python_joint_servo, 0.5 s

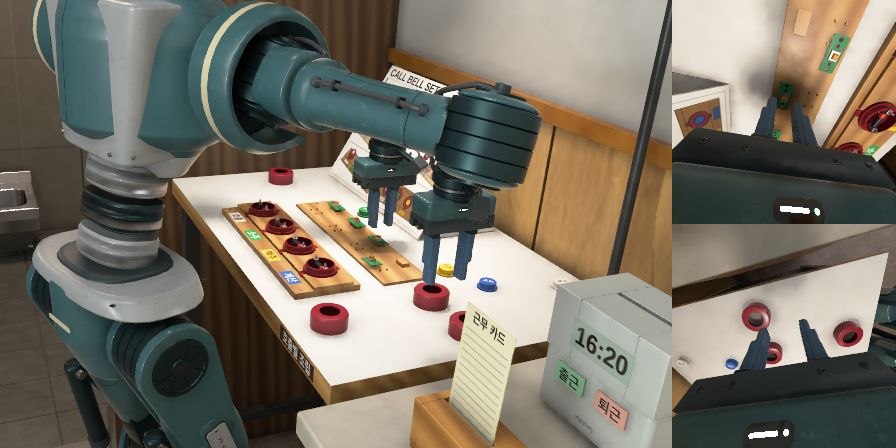R joints 61 94 -77 135 -100 77 -27, 280 -355 117, 0 0 -100, -94 34 0, 42. L joints 80 -1 -99 68 84 -78 -40, 475 -62 58, 0 0 -100, -94 35 0, 22. Torso joints 465. Base. Camera -546 -920 575, 67 64 -37, 71 -70 7
right.servo_j([1.070, 1.636, -1.353, 2.358, -1.751, 1.347, -0.479])
right.gripper.move(0.042)
left.servo_j([1.391, -0.010, -1.731, 1.182, 1.458, -1.355, -0.705])
left.gripper.move(0.022)
torso.move(0.465)
base.move(0.000, 0.000, 0.000)

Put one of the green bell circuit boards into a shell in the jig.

left.servo_j([1.336, -0.029, -1.751, 1.126, 1.427, -1.316, -0.723])
left.gripper.move(0.007)
